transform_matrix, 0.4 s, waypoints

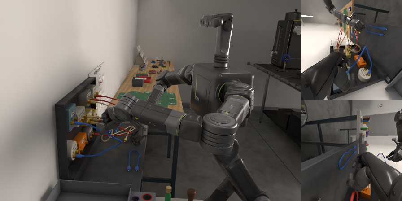R 363 -173 867, 71 11 -69, -15 99 0, 9, tips 17 30 107, 18 65 108, 6 43 75, -10 40 67, -21 39 60. L 531 128 1077, 65 -30 -70, 42 91 0, 13, tips 17 -27 106, 17 -67 108, 7 -43 74, -10 -40 66, -22 -39 60. Base. Camera 586 1119 1513, -23 -93 -29, -97 22 4
right matrix: -0.686 -0.148 0.712 0.363 -0.103 0.989 0.106 -0.173 -0.720 -0.001 -0.694 0.867; gripper: 0.009; thumb: 0.017 0.030 0.107; index: 0.018 0.065 0.108; middle: 0.006 0.043 0.075; ring: -0.010 0.040 0.067; little: -0.021 0.039 0.060
left matrix: -0.635 0.420 0.648 0.531 0.296 0.907 -0.298 0.128 -0.713 0.002 -0.701 1.077; gripper: 0.013; thumb: 0.017 -0.027 0.106; index: 0.017 -0.067 0.108; middle: 0.007 -0.043 0.074; ring: -0.010 -0.040 0.066; little: -0.022 -0.039 0.060
base: 0.000 0.000 0.000

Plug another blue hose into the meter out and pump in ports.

right matrix: -0.880 0.072 0.470 0.355 0.064 0.997 -0.034 -0.177 -0.471 0.000 -0.882 0.817; gripper: 0.008; thumb: 0.018 0.029 0.107
left matrix: -0.635 0.420 0.648 0.531 0.296 0.907 -0.299 0.128 -0.713 0.002 -0.701 1.077; thumb: 0.017 -0.026 0.106; little: -0.021 -0.039 0.059
